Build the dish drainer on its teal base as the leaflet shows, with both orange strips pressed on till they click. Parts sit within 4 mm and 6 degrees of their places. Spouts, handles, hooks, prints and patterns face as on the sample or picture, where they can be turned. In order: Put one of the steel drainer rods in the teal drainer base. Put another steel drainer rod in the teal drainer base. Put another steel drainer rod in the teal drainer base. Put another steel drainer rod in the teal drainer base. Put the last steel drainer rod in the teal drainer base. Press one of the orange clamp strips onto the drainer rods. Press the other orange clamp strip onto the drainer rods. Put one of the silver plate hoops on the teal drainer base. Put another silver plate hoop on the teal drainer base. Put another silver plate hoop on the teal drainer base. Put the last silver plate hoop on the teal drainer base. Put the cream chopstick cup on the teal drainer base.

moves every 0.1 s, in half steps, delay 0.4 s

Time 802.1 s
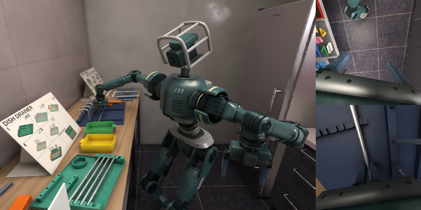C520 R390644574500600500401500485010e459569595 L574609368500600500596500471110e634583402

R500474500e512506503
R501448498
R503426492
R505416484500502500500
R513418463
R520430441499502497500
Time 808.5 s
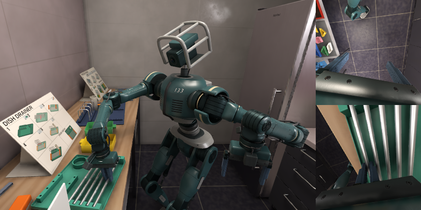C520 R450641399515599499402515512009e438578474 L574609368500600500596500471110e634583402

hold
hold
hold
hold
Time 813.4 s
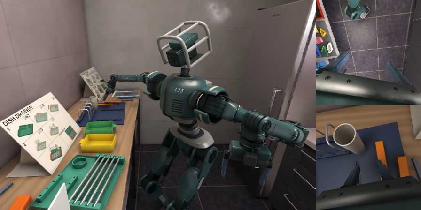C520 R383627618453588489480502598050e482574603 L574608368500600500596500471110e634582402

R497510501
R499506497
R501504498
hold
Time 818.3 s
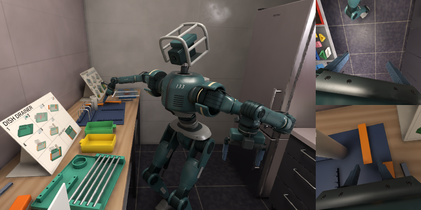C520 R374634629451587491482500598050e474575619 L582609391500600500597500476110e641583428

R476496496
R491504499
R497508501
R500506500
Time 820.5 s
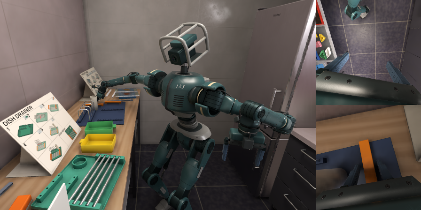C520 R357643626450586491485501599050e454576610 L582609391500600500597500476110e641583427

hold
hold
hold
R500476500
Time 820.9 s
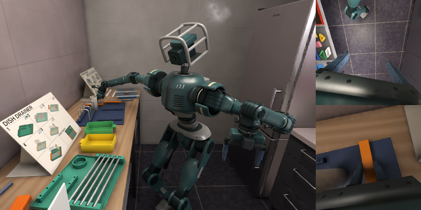C520 R357643626450586491485501599030e454576610 L582609391500600500597500476110e641583427

R500452500
R500440500
R498434499
R498428499
R502426494
R506426480e516496508
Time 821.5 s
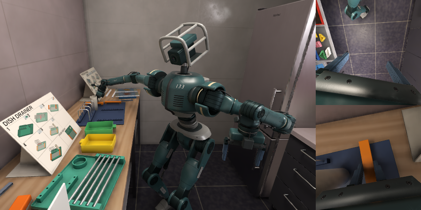C520 R357636626450586491485501599030e456574611 L582608391500600500597500476110e641583427

R513428463500502500500e521500512
R521438439
R528454421500502500500
R533472407497504501500
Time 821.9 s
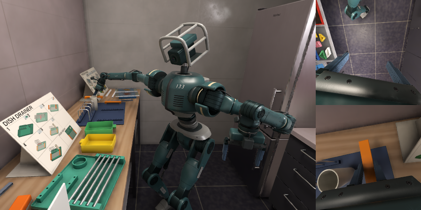C520 R358622626450586491485501599030e458572612 L582608391500600500597500476110e641583427

R536486402497504501500e528500511
R537496400498504499500e519500508
R540502399e508502503
R540506399498502499500
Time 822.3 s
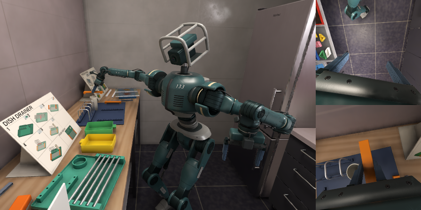C520 R362608613450586493487500599030e464571616 L582609391500600500597500476110e641583427

R540506399498504499500
R542506400
R542504400500504500500e479496491
R543506402500504500500e473502487
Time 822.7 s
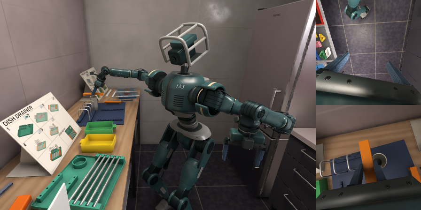C520 R370607592450586495490500599030e469571617 L582609391500600500597500476110e641583427

R543506402498504499500
R542508403498504499500
R544508404501504498500
R544508404501504498500
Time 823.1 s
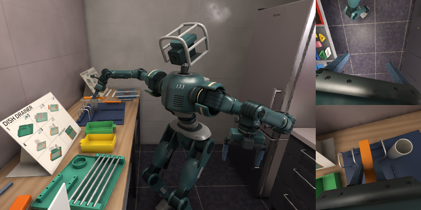C520 R379608569449586496493500600030e466570617 L582609391500600500597500476110e641583427

R544510404498504499500
R546510405498504499500
R547508407500504500500
R546508405500504500500
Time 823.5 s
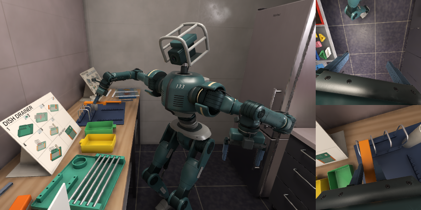C520 R390609545449586499497500600030e453568610 L582609391500600500597500476110e641583428

R547510404500504500500
R548512405501504498500e432496403 Le500498500
R549512408499504497500
R548512409500504500500
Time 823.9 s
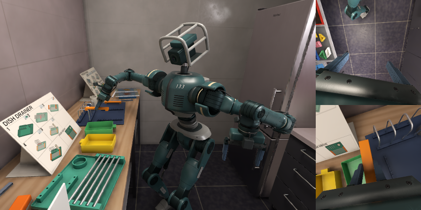C520 R398611526449586500500500600030e441568600 L582608391500600500597500476110e641583428

R549514408500504500500
R550512406500504500500
R550512406500504500500e478506380
R552514407498504499500e489492378
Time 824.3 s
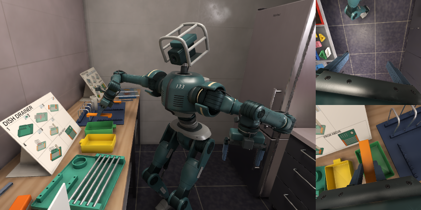C520 R410614503450586502503500600030e423568572 L582609391500600500597500476110e641582428

R552516410498504499500e502470381 Le500498500
R551514409500504500500e512466383
R551514409500504500500e523472386
R552516410e531480391
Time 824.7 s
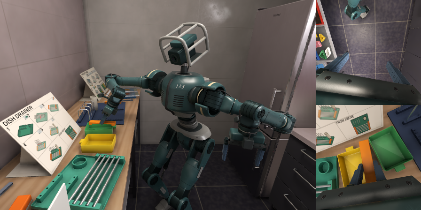C520 R420617482450586504507500600030e418569545 L582608391500600500597500476110e641582428

R552514414500502500500
R546514427500504500500
R535512444
R521508464
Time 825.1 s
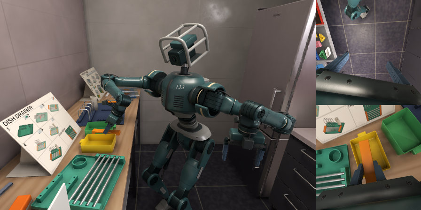C520 R430620464450586505510500599030e420564525 L582609391500600500597500476110e641583427

R512508479
R504508491
R501508498
R500506500
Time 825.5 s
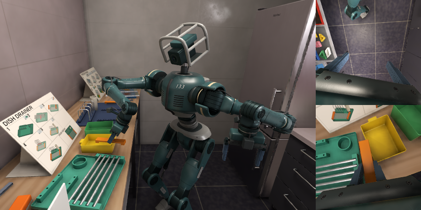C520 R441623446450586507512499599030e429565505 L582609391500600500597500476110e641582428

R500504500
hold
R500500500500502500500
hold
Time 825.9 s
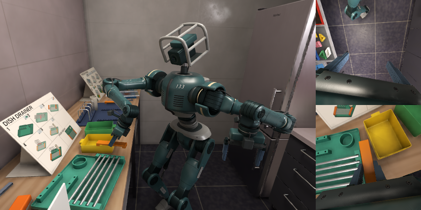C520 R442625444450586506512500599030e430566504 L582609391500600500597500476110e641582428

hold
R498510482
R496522462499500502500
R497526457
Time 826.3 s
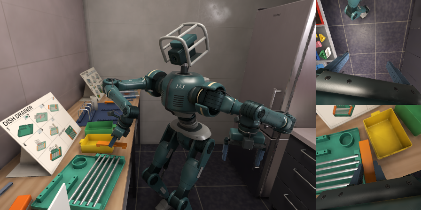C520 R441626444450586507513500599030e430566503 L582609391500600500597500476110e641582428

R498526460499500502500
R498522474
R499520490
R499520497
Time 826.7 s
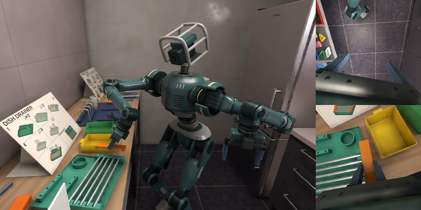C520 R441628440450586507513500599030e432568500 L582608391500600500597500476110e641582428

R500518500
R499512502
hold
hold
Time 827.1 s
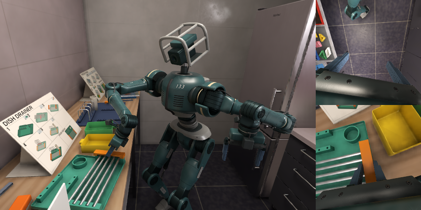C520 R440633434449586507513500599030e435571496 L582609391500600500597500476110e641582428

hold
hold
hold
hold
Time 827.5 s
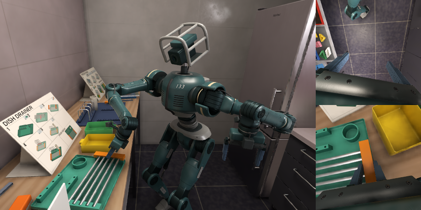C520 R440635434449586506513500599030e435572496 L582608391500600500597500476110e641582428

R499514502
R499524502
R499532502
R499540502
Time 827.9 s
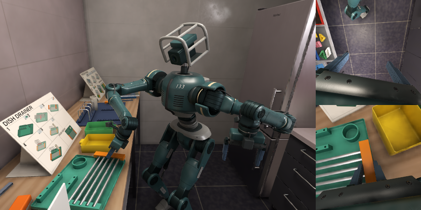C520 R440635434449586506513500599030e435572496 L582609391500600500597500476110e641582428

R499542502
hold
hold
R499532502
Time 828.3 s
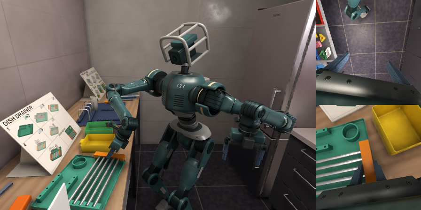C520 R441636434449586506513501599030e435573496 L583608391500600499597500476110e641582428

R499520502
R499512502
R499504502499500497510
R499502502499500497507
hold
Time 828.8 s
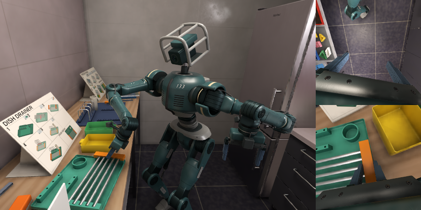C520 R441636434448585507513500599030e435573496 L582609391500600500597500476110e641582428

hold
hold
hold
R500476500
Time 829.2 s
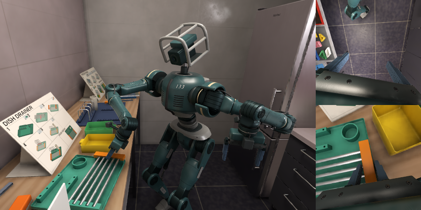C520 R440636435449586507513500599037e435572496 L582608391500600500597500476110e641582428

R500452500500500500514
R498444503
R492450512
R476458537
R462468561500498500500
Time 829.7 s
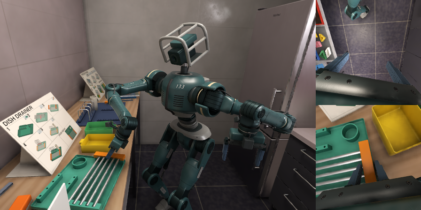C520 R440632435449586506513501599038e434570497 L582608391500600500597500476110e641582428

R452478581e454478580
R447486592500498500500e456482593
R447494595500496500500e460486605
R447498595
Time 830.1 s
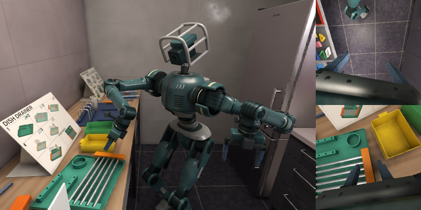C520 R437622440449586506513501599051e429564505 L582609391500600500597500476110e641582428

R449498596503498499500
R452500598503496499500
R454500599
R456500600500498500500
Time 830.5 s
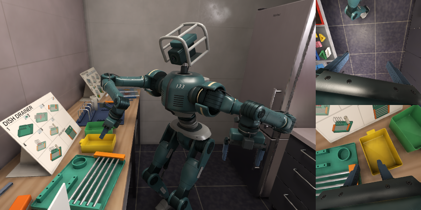C520 R427619458449586504510501599051e422561522 L582609391500600500597500476110e641582428

R457500601500498500500
R459500602500496500500e528506621
R462500602e539508619
R463500603500498500500e551516620
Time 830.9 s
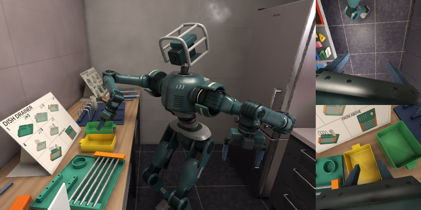C520 R416619480449586504508500600051e418562548 L582608391500600500597500476110e641583427

R465500604500498500500
R468498603500496500500
R470500604
R471500606502498501500
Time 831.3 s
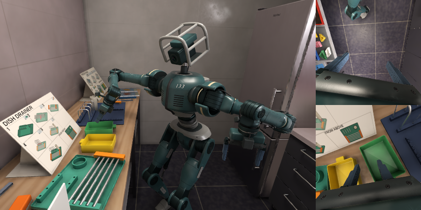C520 R406619506449586502505501600051e428565582 L582609391500600500597500476110e641582428

R474498605502496501500e594530576
R476498606
R477500607500498500500
R479500608500496500500
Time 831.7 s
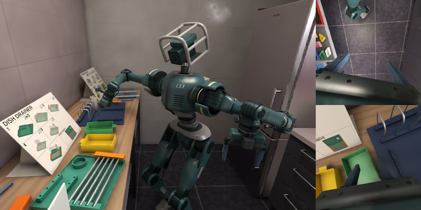C520 R400619529450586501503501600051e446570604 L582609391500600500597500476110e641582428

R482500608e586522533
R483500609501498503500e580520524
R488500609502496501500e572512518
R491498609e565512514
